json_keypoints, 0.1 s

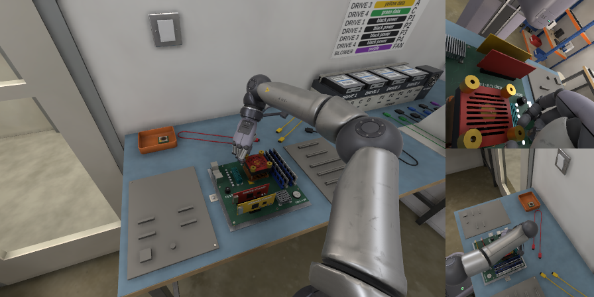R 453 -311 58, 0 -1 -100, -53 85 -1, 10, tips 14 23 91, 14 55 92, 6 36 61, -8 34 54. Base. Head -30 42. Camera 123 -44 474, 64 -37 -67, -50 -87 0
{"arm": {"points": [452.7, -309.8, 178.4, 461.1, -323.4, 58.5, 444.9, -297.7, 58.3], "thumb": [14.0, 22.9, 90.7], "index": [14.4, 55.5, 91.9], "middle": [5.6, 36.2, 61.0], "ring": [-8.0, 33.8, 53.8]}, "base": [0.0, 0.0, 0.000], "head": [-0.525, 0.732]}

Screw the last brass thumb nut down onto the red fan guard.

{"arm": {"points": [451.4, -309.1, 178.5, 464.8, -315.3, 58.4, 437.2, -303.1, 58.5], "thumb": [14.1, 22.7, 90.5], "index": [14.1, 55.5, 91.8], "middle": [5.6, 36.4, 61.2], "ring": [-8.0, 33.5, 55.1]}, "base": [-0.1, -0.1, 0.000], "head": [-0.527, 0.732]}
